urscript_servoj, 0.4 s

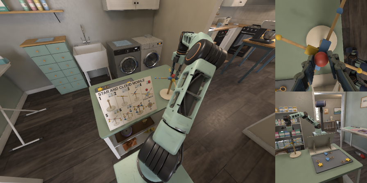R joints 65 46 31 58 -22 81 -137, 437 -470 1064, 1 0 -100, -99 -15 -1, 31. Torso joints 361. Base. Head -27 44. Camera -7 98 1501, 64 -33 -70, -45 -89 0
servoj([1.1264, 0.8009, 0.5491, 1.0115, -0.3833, 1.4135, -2.3827])
rq_move(197)
set_torso([0.361])
set_base([0.000, 0.000, 0.0000])
set_head([-0.4700, 0.7687])

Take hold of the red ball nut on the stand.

servoj([1.0395, 0.7673, 0.3606, 1.0176, -0.2462, 1.3859, -1.5406])
rq_move(226)
